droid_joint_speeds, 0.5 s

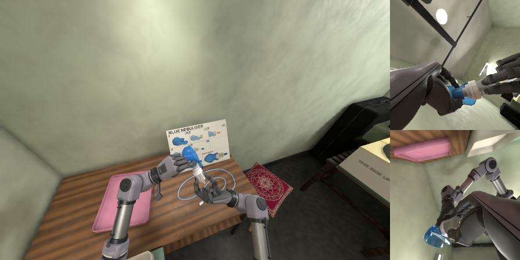R joints 18 -3 91 109 -80 161, 541 12 280, 52 57 63, -62 76 -19, 27, tips 13 26 124, 22 66 125, 5 69 125, -12 43 56, -28 40 51. L joints 21 9 103 107 -58 -88, 576 58 330, 59 -79 -19, 21 37 -90, 11, tips 13 -27 124, 22 -62 125, 5 -45 63, -12 -43 55, -28 -41 51. Torso joints 469. Base. Head 6 40. Camera 245 9 793, 76 8 -64, 10 -99 0

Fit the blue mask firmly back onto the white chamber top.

[0.03, -0.03, -0.02, -0.03, 0.01, 0.02, 0.88, 0.000, 0.000, 0.000, 0.000, 0.000, 0.000, 0.000, 0.000, 0.000, 0.000, 0.000, 0.000, 0.000, 0.000, 0.000, 0.00, -0.01, 0.01, -0.01, 0.00, 0.00, 1.00, 0.004, -0.015, -0.014, 0.000, 0.014, -0.016, 0.000, 0.000, 0.000, 0.000, 0.000, 0.000, 0.000, 0.000, 0.000, 0.000, 0.000, 0.000, 0.000, 0.00, 0.00]
